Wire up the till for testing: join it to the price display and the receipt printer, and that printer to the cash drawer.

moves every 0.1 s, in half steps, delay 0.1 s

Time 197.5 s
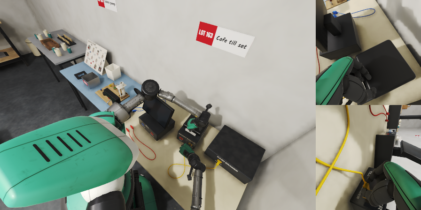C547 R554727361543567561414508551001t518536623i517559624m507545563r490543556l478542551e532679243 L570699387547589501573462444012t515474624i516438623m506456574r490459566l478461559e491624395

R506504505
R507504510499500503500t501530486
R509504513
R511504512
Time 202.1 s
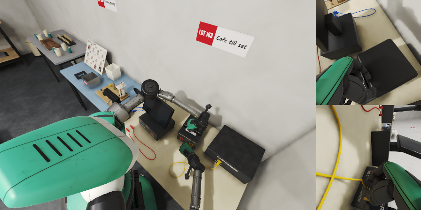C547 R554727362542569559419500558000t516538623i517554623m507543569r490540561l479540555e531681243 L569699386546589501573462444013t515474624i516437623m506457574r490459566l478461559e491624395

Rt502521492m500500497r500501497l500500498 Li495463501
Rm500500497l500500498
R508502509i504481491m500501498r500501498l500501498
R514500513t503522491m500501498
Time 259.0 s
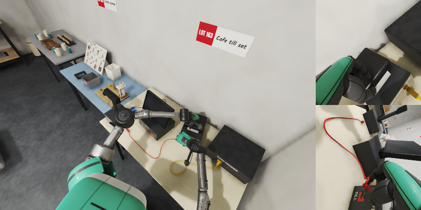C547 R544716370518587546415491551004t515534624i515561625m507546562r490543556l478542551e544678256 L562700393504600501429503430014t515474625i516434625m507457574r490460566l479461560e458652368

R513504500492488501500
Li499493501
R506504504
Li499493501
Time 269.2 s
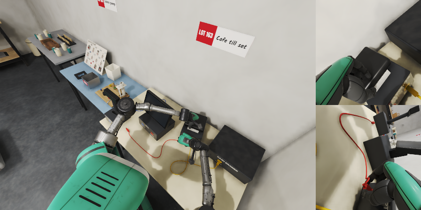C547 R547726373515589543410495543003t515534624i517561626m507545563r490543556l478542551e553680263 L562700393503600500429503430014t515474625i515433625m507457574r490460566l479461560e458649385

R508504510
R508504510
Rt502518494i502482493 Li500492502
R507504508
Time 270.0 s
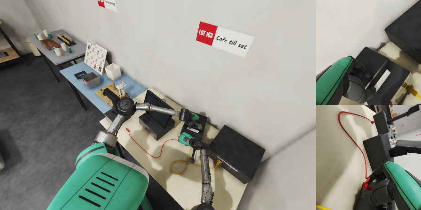C547 R548726375515589543410495543003t515534624i516560625m507545563r490543556l478542551e551680265 L562700393503600501429503430014t515474625i515432625m507457574r490460566l479461560e458649385

R506504506t503530486i504470485 L499540496
R510504511t504533484i506468483 L498542494i500493502
R513504519 L500542494
R515504520t503532485i506468484 Li501496501
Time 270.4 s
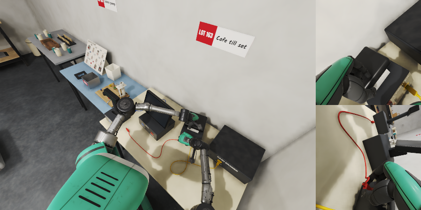C547 R548726375515589543410495543002t516535624i516560625m507545563r490543556l478542551e551680265 L561700392504600501429503430016t515474625i514430626m507457574r490460566l479461560e458649385

R517506519 Li501498501
R517506518
R513506512501502502500t501530486i506470485 Li502500501
Li502501500
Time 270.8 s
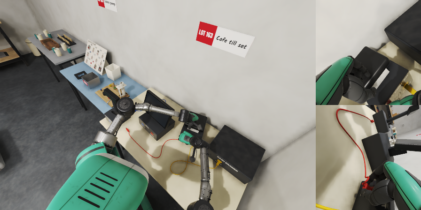C547 R549726377515589543409495542002t517535624i516560625m507545563r490543556l478542551e549680268 L561700392504600501429503430016t515474625i514428626m507457574r490460566l479461560e458649385

Rt500530487i505471486 Li502502500
hold
Li502503500
Li502503500
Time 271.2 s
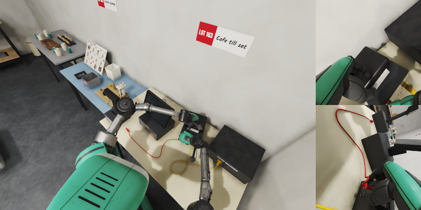C547 R549726377514589543410494542002t517535624i517560625m507545563r490543556l478542551e549681268 L561700392504600501429503429016t515474625i514429626m507457574r490460566l479461560e458649385

R511506509t499529487 Li503504500
R510506505 Li503505500
R510506503i504472487 L501542497
R506504500 Li502506500
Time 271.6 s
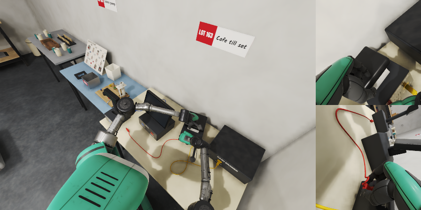C547 R549726377514589543410494543002t516535624i517560625m507545563r490543556l478542551e550681268 L561700392504600501429504429016t515474625i515429626m507457574r490460566l479461560e458649385

R504504499 Li502507500
R504504499t501526489i505473488 Li502508500
Rt501518493i504480492m500501499
Rt501513496i503485495 Li503509499
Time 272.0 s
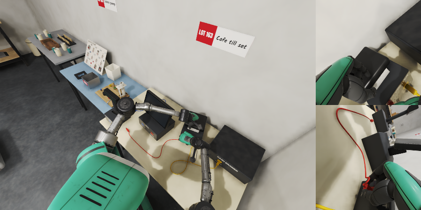C547 R550726376515589543410494543002t514535624i515561625m507545563r490543556l478542551e550681266 L561700393504600501429504429016t515474625i515429626m507457574r490460566l479461560e458649385

Rt501516495i503483494 Li503510499
Rt501520493i502480492
Rt502524490i503477490m500499501 Li503511499
Rt503527489i504475489 Li503511498
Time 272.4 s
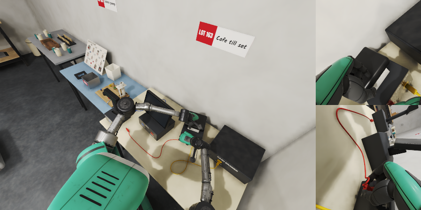C547 R550726376515589543410494543003t513534624i516560625m507545562r490543556l478542551e551681266 L561700393504600501429504429016t515474625i515429626m507457574r490460566l479461560e458649385

Rt502521492i503480492 Li503512498
Rt501515495i502486495
Rt502516495i503485495 Li502512498
Rt502520493i503481493 Li502512498
Rt502523491i504478491 Li502513498
Rt502521492i504480492
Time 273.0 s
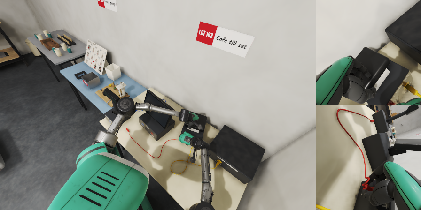C547 R549726376515589543410494543003t514534624i516560625m507545563r490543556l478542551e551681266 L562700393504600501429504429015t515474625i515431625m507457574r490460566l479461560e458649385

Rt501509498i502492498
Rt500499500i499500500
Rt499498500i498501500
Rt499498500i499502500 Li502512498
Rt499498500i499502500
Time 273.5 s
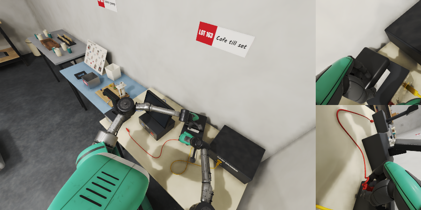C547 R549726376515589543410494543005t515532625i516561626m507545563r490543556l478542551e551681266 L562700392504600501429504430015t515474625i515432625m507457574r490460566l479461560e458649385

Rt500496500i500504500
Rt500495500i499505500m500500502r500499502l500499501
Ri500503500m499499507r500498506l501498505
Rt501498500m499499505r500498504l501497505
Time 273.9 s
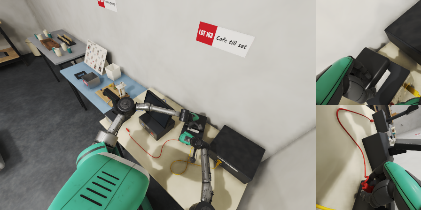C547 R549726376515589543410494543012t514528625i515565626m507545563r490543556l478542551e551681266 L562700392504600501429503430013t515474625i515434625m507457574r490460566l479461560e458649385

Rt501500500m500498505r500497504l501498506 Li502509499
Rm500498504r500499505l500499504
R503502501m500499504l500500504 Li502507500
R503492501t500498500i500502500l500500503 L497536497i501506500
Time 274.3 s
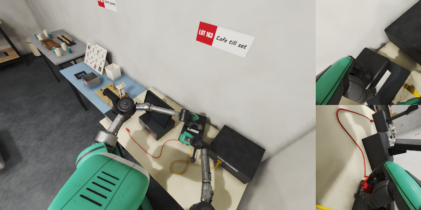C547 R549726376515589543410494543013t515527625i515567626m507542570r490539562l479539557e551681266 L562700392504600501429503430013t515474625i516435625m507457574r490460566l479461560e458649385

R503478501r500500502 L497530499i501505500
R502456499m500501501r500500501 L498518501
R501440496m500501501 L497504503i500502500
R498442494m500501501l500500499 L497488503i500501500
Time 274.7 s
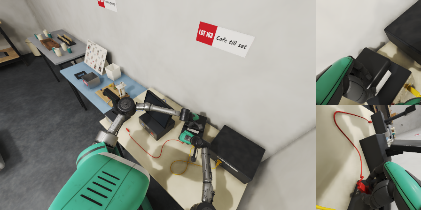C547 R549723376515589543410494543015t515525625i515569626m506542572r490540566l479539560e551679265 L562700393503600500429502430012t515474625i516437625m507457574r490460566l479461560e458649385

R499456496m500501502 L499472503i499499500
R497476499 L501466502i499496500
L500474500i499494500
hold
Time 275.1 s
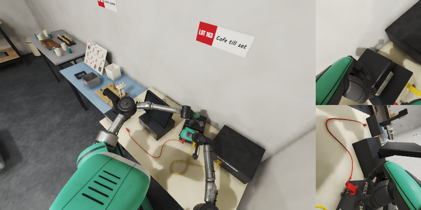C547 R549712375515589543410494543016t515525625i515569626m506543574r490540566l478539559e552674264 L561696393500600499429499430011t515474625i516438625m507457574r490460566l479461560e458647384

L500496500
hold
L500500500
hold
hold
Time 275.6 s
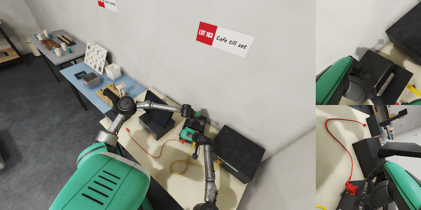C547 R549711375515589543410494543016t515525625i515569626m506543575r490540566l478539559e552674265 L562694393500600498429499430014t515474625i515433625m507457574r490460566l479461560e459647384

R499500498
R497500497
R497500497
R497500497
hold
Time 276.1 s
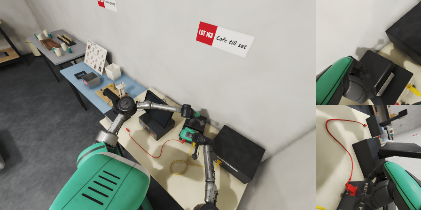C547 R549711375515589543410494543016t515525625i515569626m506543575r490540566l478539559e553674264 L562694393500600498429499430014t515474625i515433625m507457574r490460566l479461560e459647384

hold
R502486495e503486497 L492488494t500499500i500501500
R507466489 L483472489
R512438481 L470446481
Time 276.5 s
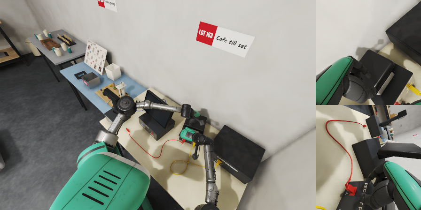C547 R549709374515589543410494543016t515525625i515569626m506543575r490540566l478539559e553673263 L561692393500600498429499430013t515473625i515433625m507457574r490460566l479461560e458646384

R514416474 L459428472
R520392467e508450480 L446408466
R523380462e505440479 L438400460
R524372460e501440485 L427404454e447460495
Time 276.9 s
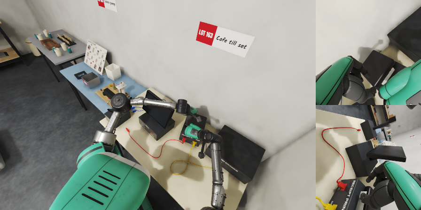C547 R552693369515589543410494543016t515525625i515569626m506543575r490540566l478539559e555665260 L553678388500600498429499430013t515473625i515433625m507457574r490460566l479461560e451641385

R525374462e494444494 L418416448
R522388465e490446497 L419436450501500502500
R517406471 L427454453
R514432480 L445472464
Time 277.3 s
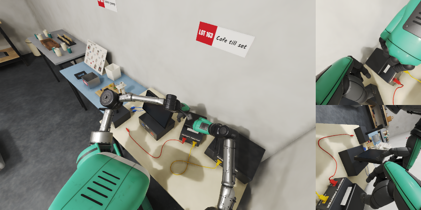C547 R557667361515589543410494543016t515525625i515569626m506543575r490540566l478539559e554653257 L536661377501600499429500430013t515473625i515433625m507457574r490460566l479461560e439634384

R509456489 L465482478
R504480494 L482492489
hold
hold
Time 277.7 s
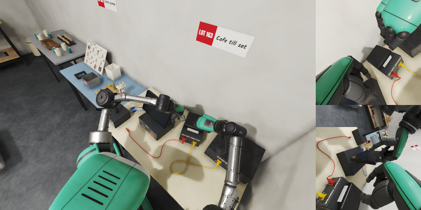C547 R559656358515589543410494543016t515525625i515569626m506543575r490540566l478539559e552648258 L528656372500600499429499430013t515473625i515433625m507457574r490460566l479461560e434634384

hold
B496501504
R500500500 B485503517
B470506535
B456508550
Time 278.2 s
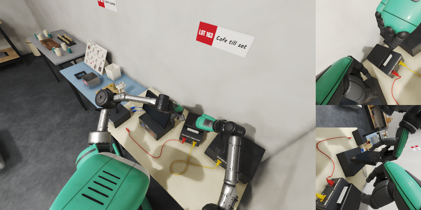C547 R557657359513589543409493542016t515525625i515569626m506543575r490540566l478539559e550648259 L525657373499600499430498429013t515473625i515433625m507457574r490460566l479461560e429634383

B447509559
B445509561
B450508556
B461506545
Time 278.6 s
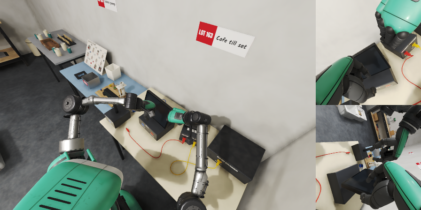C547 R518656367507589545404494526016t515525625i515569626m506543575r490540566l478539559e530648268 L484656375500600499443499418013t515473625i515433625m507457574r490460566l479461560e391634370

B475504530
B490502513
hold
hold
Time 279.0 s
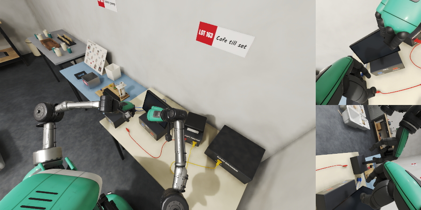C547 R497656368503589545402495517016t515525625i515569626m506543575r490540566l478539559e518648271 L462656373501600499451499413013t515473625i515433625m507457574r490460566l479461560e370634360

hold
hold
hold
hold
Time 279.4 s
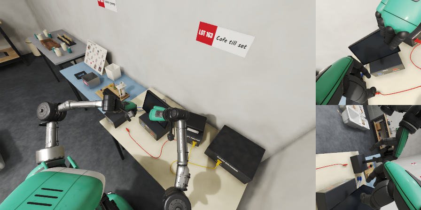C547 R499657369502589545402494517016t515525625i515569626m506543575r490540566l478539559e519648271 L464657374500600498451499413013t515473625i515433625m507457574r490460566l479461560e370634360

hold
hold
hold
L494510502500502500500
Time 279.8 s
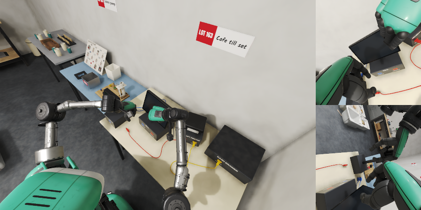C547 R498656369502589545402494517016t515525625i515569626m506543575r490540566l478539559e519648271 L464656374500600499451499413013t515473625i515433625m507457574r490460566l479461560e370634360

L486526509500504500500
L479550519500506500500
L472568530500510500500
L464586536500514500500
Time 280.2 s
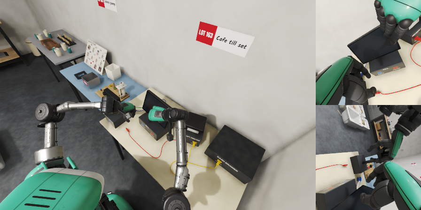C547 R498656369502589545402494517016t515525625i515569626m506543575r490540566l478539559e519648271 L461662376500600499448499414013t515473625i515433625m507457574r490460566l479461560e367637361

L458598538500514500500
L456604541502514500500
L458604540502516500500e439558489
L458604540500516500500
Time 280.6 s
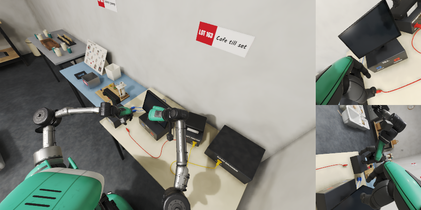C547 R498656369502589545402494517016t515525625i515569626m506543575r490540566l478539559e519648271 L453682384500600499440499420013t515473625i515433625m507457574r490460566l479461560e355651362

L458604540500516500500
L458604540502514500500
L460600538502514500500
L468588530500512500500
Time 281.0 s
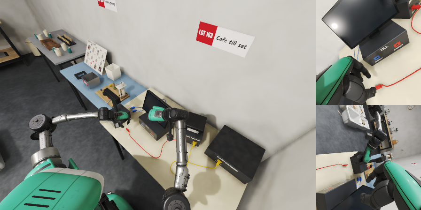C547 R498656369502589545402494517016t515525625i515569626m506543575r490540566l478539559e519648271 L444705393499600500431499428013t515473625i515433625m507457574r490460566l479461560e344662359

L475574523500508498500
L485552515502504498500
L490532507502502500500
L496514502
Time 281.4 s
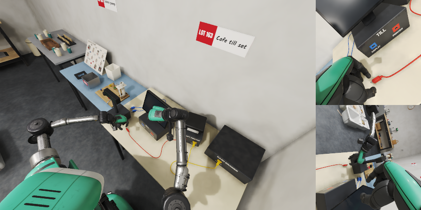C547 R498656369502589545402494517016t515525625i515569626m506543575r490540566l478539559e519648271 L439722398500600500426500433013t515473625i515433625m507457574r490460566l479461560e340667356

hold
hold
hold
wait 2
L502496498
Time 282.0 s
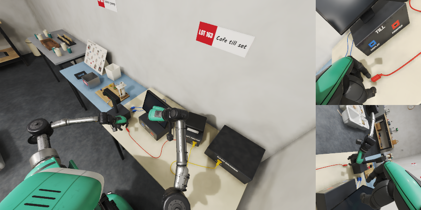C547 R498656369502589545402494517016t515525625i515569626m506543575r490540566l478539559e519648271 L438723399499600501426500433013t515473625i515433625m507457574r490460566l479461560e340668356

hold
hold
hold
L502506506
L507514512
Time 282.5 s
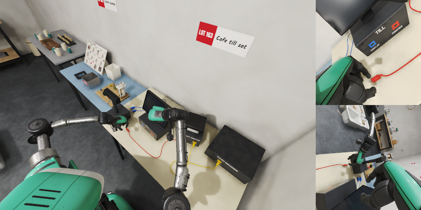C547 R498656369502589545402494517016t515525625i515569626m506543575r490540566l478539559e519648271 L438723399500600501426500433013t515473625i515433625m507457574r490460566l479461560e340668356

L511526517502498502500
L513534521
L511536519
L509532512t500497500i500502500e519492513
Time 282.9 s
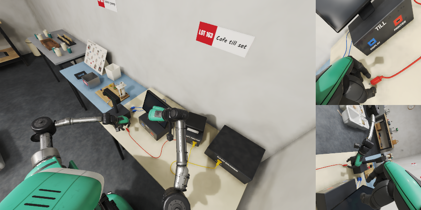C547 R498656369502589545402494517016t515525625i515569626m506543575r490540566l478539559e519648271 L441729403498600502426500432013t515473625i515433625m507457574r490460566l479461560e343667359

L504522504502498500500t500495500i500504500e510496505
L500512502i500504500e506500504
Lt500497499
L500502500t500491498i501509498m500500499r500500498l500499498
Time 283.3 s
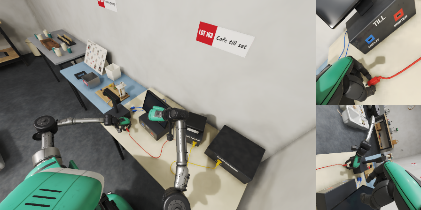C547 R498656369502589545402494517016t515525625i515569626m506543575r490540566l478539559e519648271 L441734404498600502427500432007t515468625i516437625m507457574r490460566l479461560e346666360

Lt500498499i500503499m499500500r499500500l500499500
Lt500494498i500506498m500500499r500500499l500500499
Lt500499500i500502500m500500501r500500501l500500501
Lt501491497i502509497m500500498r500500498l500500498
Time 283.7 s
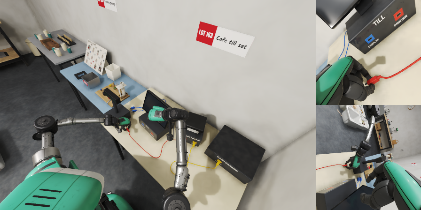C547 R498656369502589545402494517016t515525625i515569626m506543575r490540566l478539559e519648271 L442734404498600502427500432000t515464623i516441624m506457573r490460565l479461559e346666360

Lt502485495i503516494m500500497r500500497l501500497
Lt502484494
Li502515494m500500497r500500497l501499498
Lt502484494m500500497r500500497l500500498
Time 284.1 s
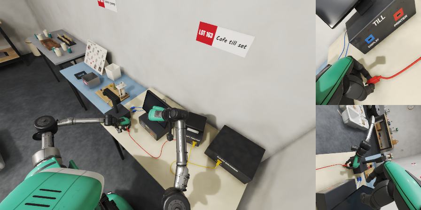C547 R498656369502589545402494517016t515525625i515569626m506543575r490540566l478539559e519648271 L442734404498600502427500432000t516463623i517443624m506457571r490460563l479461556e346666360

Lm500500497l500500498
Lm500500497r500500497l500500498
R496504498502498496500 L498496500
R492512496506494492500 L498490500m500500497r500499497l500499498
